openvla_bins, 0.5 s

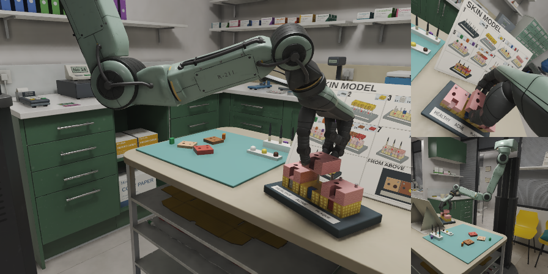R 253 40 694, -1 96 27, 89 -11 44, 51, tips 20 20 149, 31 89 150, 8 89 150, -13 51 67. Base. Camera 347, 1 -96 -27

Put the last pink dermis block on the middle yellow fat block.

129 142 132 126 129 125 79 128 128 128 128 128 128 128 128 128 128 128 128 128 128 128
